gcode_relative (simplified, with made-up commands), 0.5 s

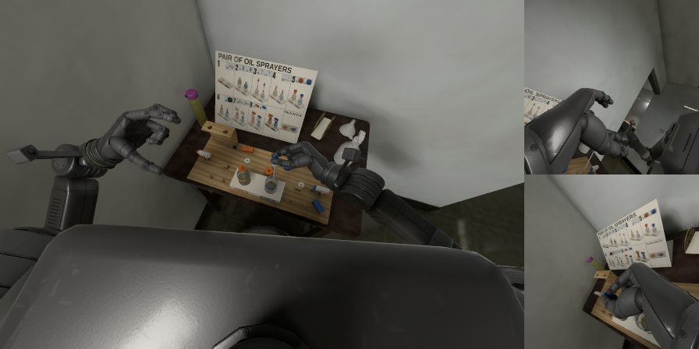R 314 -19 1007, 0 95 -30, 99 -4 -13, 0, tips 16 36 124, 17 52 126, 6 45 63, -10 43 56, -22 42 51. L 240 206 1153, -32 -95 -1, -82 28 -50, 87, tips 15 4 124, 23 -97 126, 7 -98 126, -10 -40 66, -21 -39 59. Base. Head 4 64. Camera 54 5 1427, 44 3 -90, 6 -100 0

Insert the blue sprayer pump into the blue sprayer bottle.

T1 G91 G1 X3.3 Y5.2 Z-27.9 A0.5 B-1.1 C0.0 S0.6
T1 M100 (thumb) 0.7 -0.1 0.1
